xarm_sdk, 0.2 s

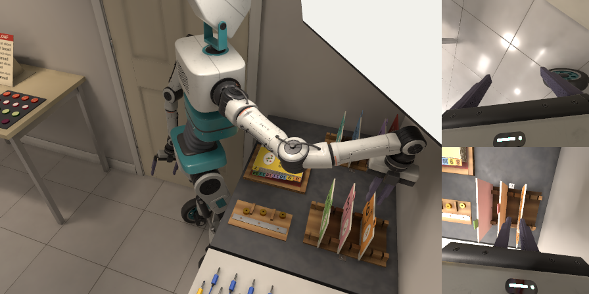R 377 -648 1027, -3 7 -100, 75 -66 -7, 22. L -181 327 393, -34 0 -94, 94 3 -34, 128. Base. Camera -299 -1128 1860, 24 71 -67, 94 -33 -2
right.set_servo_cartesian([377.0, -648.1, 1026.7, -175.9, -2.1, 48.3])
right.set_gripper_position(144)
left.set_servo_cartesian([-181.4, 326.7, 393.2, -160.1, -0.7, 91.4])
left.set_gripper_position(850)
base.move(0.0, 0.0, 0.0)

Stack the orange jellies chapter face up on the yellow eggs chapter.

right.set_servo_cartesian([381.5, -659.6, 995.7, -178.2, -0.3, 49.8])
left.set_servo_cartesian([-181.1, 326.3, 393.1, -160.1, -0.7, 91.3])
